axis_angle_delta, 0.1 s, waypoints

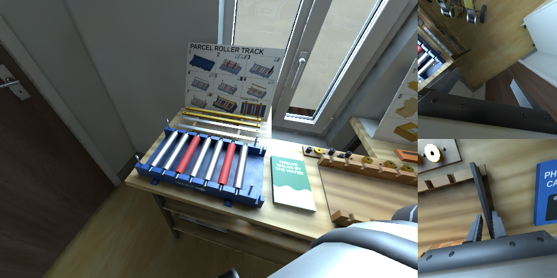R -15 -728 64, 0 0 -100, -64 -76 0, 22. L 360 329 340, 0 0 -100, 0 100 0, 110. Base. Head -23 44. Camera 116 -32 448, 67 -28 -69, -39 -92 0

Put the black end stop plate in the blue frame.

right position: 0.0 0.0 0.1; rotation: 0.44 0.67 -0.60 0.1; gripper: 0.0
left position: 0.0 0.0 0.0
base: 0.0 0.0 0.0
head: 0.8 0.0
